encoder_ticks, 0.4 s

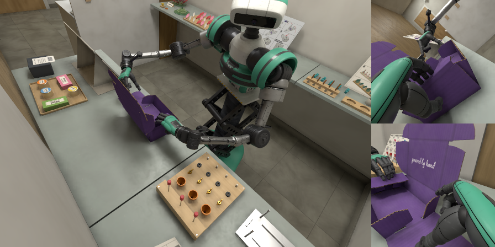R joints 53 34 -28 58 110 -75 -42, 594 -181 903, -20 66 -72, 68 62 38, 72, tips 15 -12 123, 15 106 124, 6 43 74, -10 40 66, -21 39 59. L joints 28 27 -12 91 93 -71 -74, 528 109 875, 24 -50 -83, -10 84 -54, 52, tips 15 -26 123, 20 -94 124, 2 -92 125, -13 -85 121, -27 -82 110. Torso joints 238. Base. Camera 779 671 1574, -37 -57 -73, -89 45 11
2649,2431,1729,2703,3304,1194,1567,72,15,-12,123,15,106,124,6,43,74,-10,40,66,-21,39,59,2367,2360,1907,3084,3109,1243,1203,52,15,-26,123,20,-94,124,2,-92,125,-13,-85,121,-27,-82,110,238,0,0,2048

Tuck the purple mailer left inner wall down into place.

2548,2453,1768,2796,3357,1303,1880,71,15,-12,123,15,105,124,6,43,74,-10,40,66,-21,39,59,2372,2362,1894,3074,3092,1239,1206,37,15,-27,124,21,-84,126,4,-82,125,-12,-85,121,-27,-82,110,237,0,0,2048
